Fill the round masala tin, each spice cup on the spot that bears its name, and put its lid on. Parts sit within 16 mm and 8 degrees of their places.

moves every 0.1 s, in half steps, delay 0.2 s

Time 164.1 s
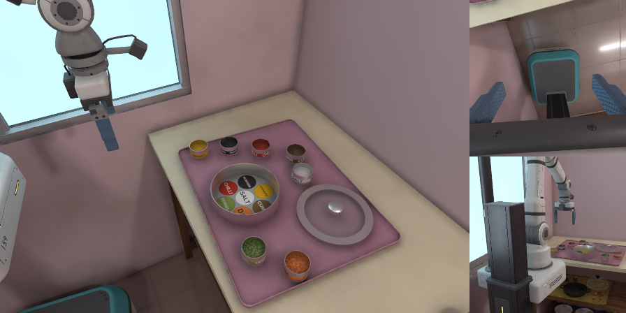C543 R438596372501600500533500405110e365489342

hold
B503500500
B510500500
B520500500
B530500500
B538500500
B544500500
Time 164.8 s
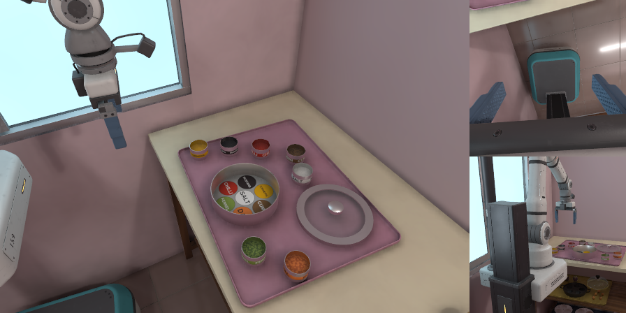C543 R443596374501600501533500405110e369489343

B547500501
B548500501
B546500501
B542500501
B535500501
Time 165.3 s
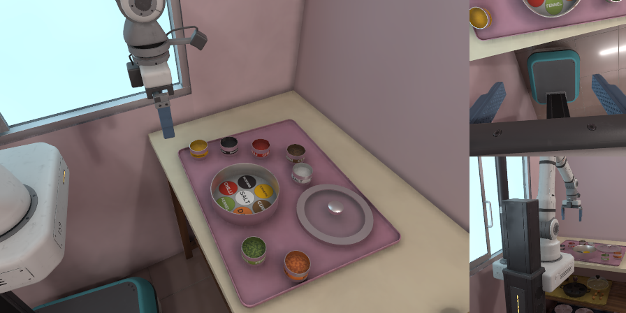C543 R465596382501600500533500405110e390489350

B526500501
B515500501
hold
hold
hold
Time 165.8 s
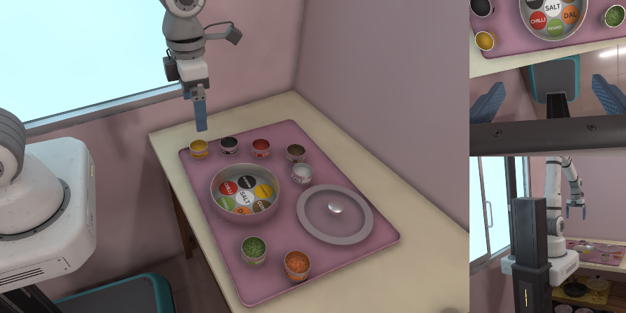C543 R478597386500600500533500405110e405489355

hold
R515514505500500500462 B500500500
R533528509500498500500
R562548519
R581560525500498500500
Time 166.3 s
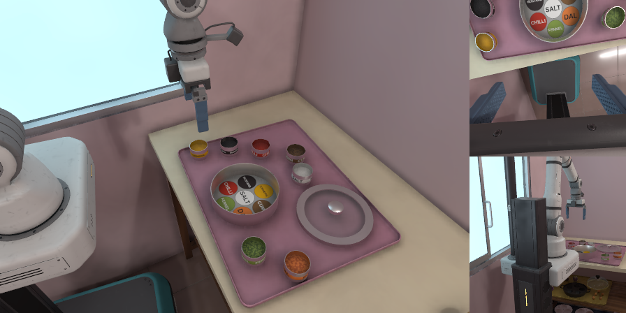C543 R479598386501600500533500406110e406489356

R591568526500498500500
R594570527500496500500
R594570527
R594568527500496500500
R594568527
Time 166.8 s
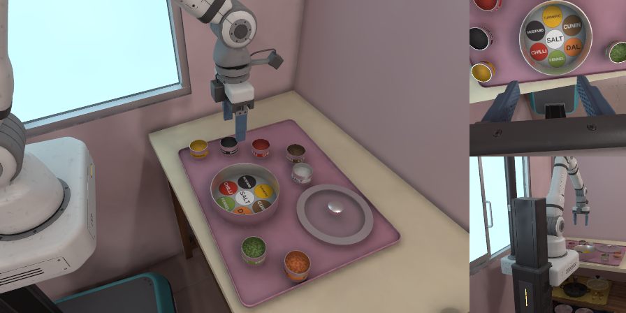C543 R501614393500600500535500406072e430496365

R596568528500496498500
R596570528
R594570527500496498500
R591574526
R587576526500496500500
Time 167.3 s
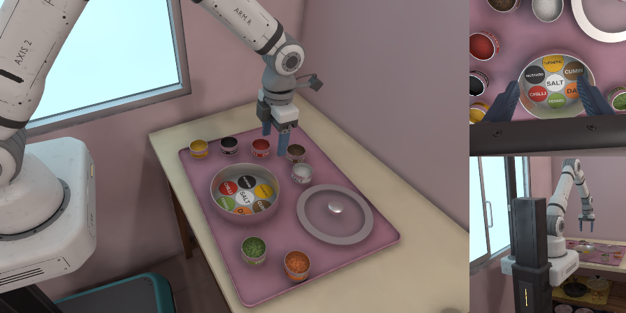C543 R525631400500600500538500407072e455513374

R579576524
R565572519500498498500
R542560513500498498500
R523542507
R507522504
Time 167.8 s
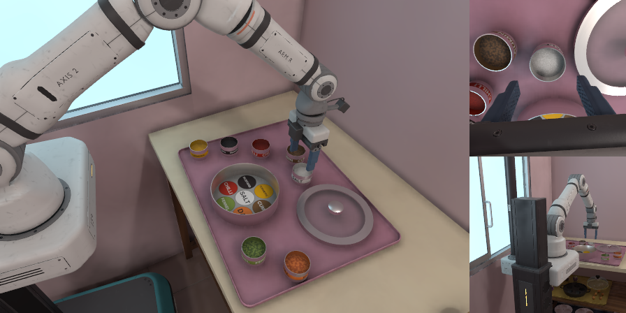C543 R544651405499600500540500408072e473536379

hold
hold
R500498500
R500500500
R498512500
R496524499
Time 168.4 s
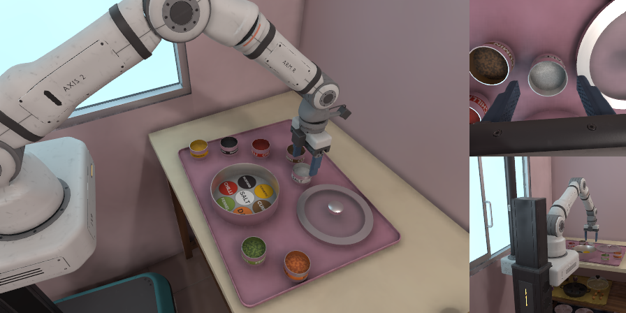C543 R546655406500600500541500409072e476542381

R496532499
R498528500
R498522500
R498514498
R500506500
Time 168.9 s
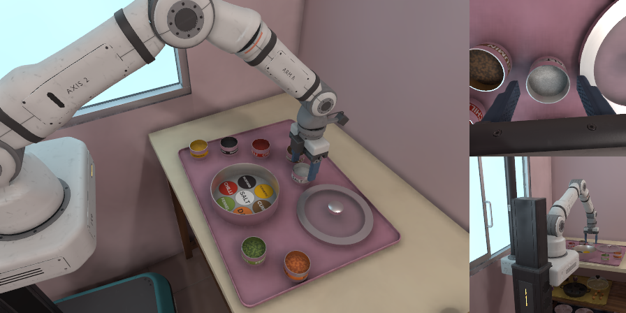C543 R546660406500600500541500409072e477545381

R500502500
R500500500500500500478
hold
R500500500
hold
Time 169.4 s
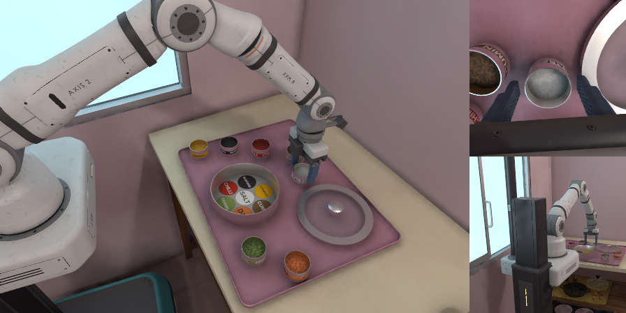C543 R545662406500600500541500409071e478546381

hold
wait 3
R500482500
R500462500
R496440497
R487432493500498500500
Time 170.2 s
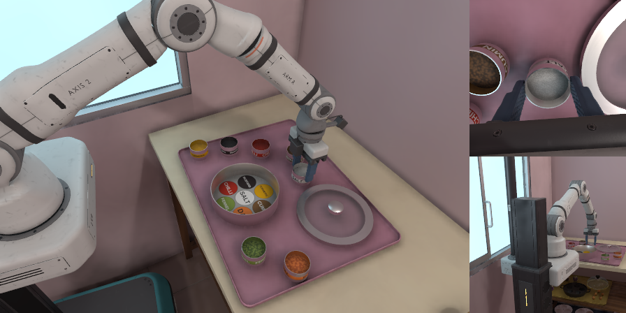C543 R545662406499600500541500409056e478545381

R462434484500496500500
R434444472500496500500
R412462462500496500500
R402476458500494500500
R399490457500494502500
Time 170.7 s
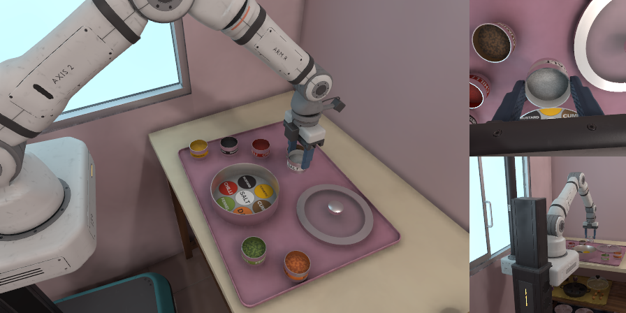C543 R539647403500600500542500409056e470531378

R399498457500494502500
R406510461
R419518465500496500500
R446522477
R468522485500496502500
